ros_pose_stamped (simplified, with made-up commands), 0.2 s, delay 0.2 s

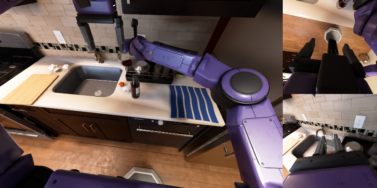R 706 170 1264, 81 53 -25, 55 -83 0, 26. L 460 168 1351, 0 0 -100, 0 -100 0, 94. Camera 128 9 1505, 65 8 -75, 12 -99 0
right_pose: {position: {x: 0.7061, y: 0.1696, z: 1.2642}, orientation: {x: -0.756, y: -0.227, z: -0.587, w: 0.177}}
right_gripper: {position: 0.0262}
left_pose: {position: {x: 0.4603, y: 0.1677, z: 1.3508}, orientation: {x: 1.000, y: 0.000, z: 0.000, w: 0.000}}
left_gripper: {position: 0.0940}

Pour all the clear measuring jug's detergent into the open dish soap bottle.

right_pose: {position: {x: 0.7053, y: 0.1686, z: 1.2630}, orientation: {x: -0.754, y: -0.225, z: -0.590, w: 0.179}}
right_gripper: {position: 0.0000}
left_pose: {position: {x: 0.4599, y: 0.1678, z: 1.3510}, orientation: {x: 1.000, y: 0.000, z: 0.000, w: 0.001}}
